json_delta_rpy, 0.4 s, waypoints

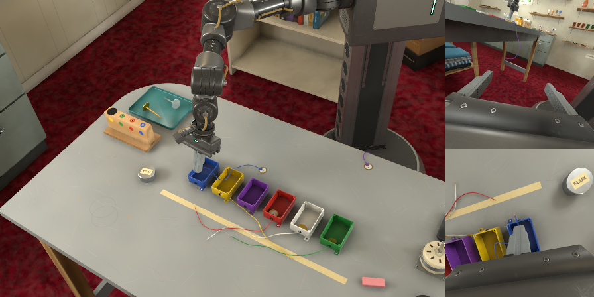R 516 -713 913, 23 -22 -95, -66 -75 1, 0. L 474 138 744, -14 -98 -13, -99 14 -3, 110. Camera 1514 -609 2062, -68 -2 -73, 7 99 -8

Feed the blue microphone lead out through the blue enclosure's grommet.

{"right": {"position": {"x": -30.7, "y": 24.3, "z": -28.1}, "rotation": {"roll": 6.5, "pitch": 8.6, "yaw": 0.3}}, "left": {"position": {"x": 0.0, "y": -0.1, "z": 0.0}}}
